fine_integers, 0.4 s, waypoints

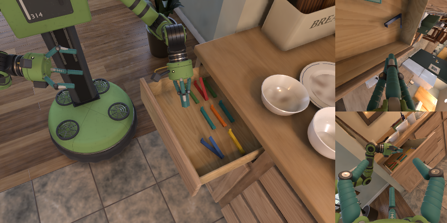R 394 21 263, 43 90 -7, 90 -44 -6, 102. L 572 312 146, 70 -11 -70, 62 57 53, 2. Camera 956 23 843, -46 27 -85, 43 90 5
39436,2119,26276,-16121,-9452,-14477,10194,57183,31243,14584,11420,20850,3327,190

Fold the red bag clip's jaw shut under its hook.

39437,2096,26274,-16103,-9460,-14465,10197,64409,27961,13670,14546,21310,4068,0
